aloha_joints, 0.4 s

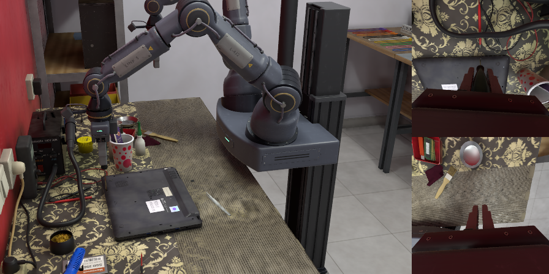R joints 0 3 -23 112 -20 59 -13, 341 -378 232, 0 0 -100, 0 -100 0, 8. L joints -15 51 -19 75 -7 56 4, 576 178 125, 0 1 -100, -6 -100 -1, 26. Torso joints 499. Base. Camera 588 1452 747, -22 -89 -41, -97 23 1
[-0.266, 0.896, -0.324, 1.306, -0.128, 0.985, 0.065, 0.24, -0.003, 0.054, -0.398, 1.947, -0.349, 1.035, -0.235, 0.07, 0.499, 0.000, 0.000, 0.000]

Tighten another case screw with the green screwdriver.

[-0.138, 0.880, -0.102, 1.306, -0.323, 1.011, -0.730, 0.00, -0.003, 0.053, -0.398, 1.946, -0.349, 1.036, -0.234, 0.08, 0.498, 0.000, 0.000, 0.000]
